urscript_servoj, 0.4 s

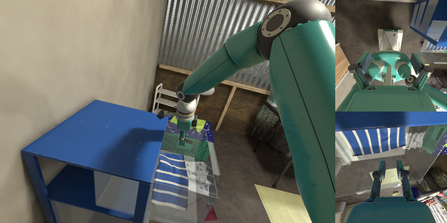R joints 61 23 100 -38 40 -34, 226 -648 872, -16 -20 -97, 2 -98 19, 28. L joints -40 33 59 -15 101 39, 439 -7 1212, 0 0 -100, 0 -100 0, 96. Torso joints 544. Camera 298 -130 1257, 3 -88 -47, -97 -13 19
servoj([1.0648, 0.3965, 1.7444, -0.6592, 0.6973, -0.5908]) # right
rq_move(181) # right
servoj([-0.7062, 0.5719, 1.0298, -0.2688, 1.7656, 0.6831]) # left
rq_move(0) # left
set_torso([0.544])

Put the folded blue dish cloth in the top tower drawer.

servoj([1.0256, 0.2968, 1.6753, -0.4551, 1.0338, -0.7719]) # right
